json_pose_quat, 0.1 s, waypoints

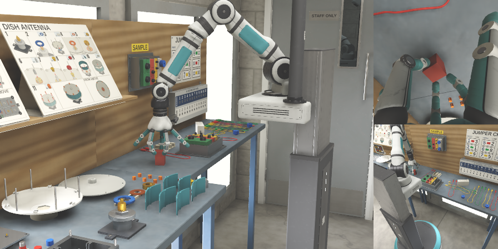R 467 322 63, 0 0 -100, -39 92 0, 50, tips 0 -33 147, 113 -37 129, 20 27 147, -19 27 147, -113 -36 129. Base. Camera -515 1938 540, 46 -87 -19, -88 -47 0
{"arm": {"position": [0.467, 0.322, 0.063], "rotation": [0.000, -0.198, 0.980, 0.000], "gripper": 0.050, "thumb": [0.000, -0.033, 0.147], "index": [0.113, -0.037, 0.129], "middle": [0.020, 0.027, 0.147], "ring": [-0.019, 0.027, 0.147], "little": [-0.113, -0.036, 0.129]}, "base": [0.000, 0.000, 0.000]}

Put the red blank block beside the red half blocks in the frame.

{"arm": {"position": [0.467, 0.322, 0.060], "rotation": [0.001, -0.195, 0.981, -0.002], "gripper": 0.037, "thumb": [0.000, -0.027, 0.147], "index": [0.112, -0.036, 0.130], "middle": [0.016, 0.022, 0.147], "ring": [-0.016, 0.022, 0.147], "little": [-0.112, -0.036, 0.130]}, "base": [-0.001, 0.000, 0.000]}
